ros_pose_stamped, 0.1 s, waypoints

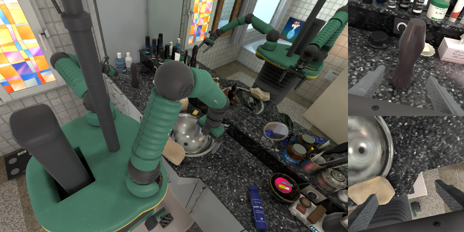R 406 -192 1063, 0 0 -100, 0 -100 0, 110. L 420 697 963, 84 1 -54, 1 -100 -1, 81. Base. Camera -69 -439 1743, 49 50 -72, 77 -63 9
right_pose: {position: {x: 0.4064, y: -0.1915, z: 1.0627}, orientation: {x: 1.000, y: 0.000, z: -0.001, w: 0.001}}
right_gripper: {position: 0.1100}
left_pose: {position: {x: 0.4197, y: 0.6972, z: 0.9635}, orientation: {x: -0.877, y: -0.002, z: -0.481, w: 0.004}}
left_gripper: {position: 0.0812}
base: {forward: 0.0000, left: 0.0000, turn_left: 0.000}

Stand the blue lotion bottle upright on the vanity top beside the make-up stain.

right_pose: {position: {x: 0.4068, y: -0.1916, z: 1.0625}, orientation: {x: 1.000, y: 0.000, z: -0.001, w: 0.000}}
left_pose: {position: {x: 0.4029, y: 0.6975, z: 0.9813}, orientation: {x: -0.876, y: 0.003, z: -0.483, w: 0.003}}
base: {forward: 0.0000, left: -0.0004, turn_left: 0.000}
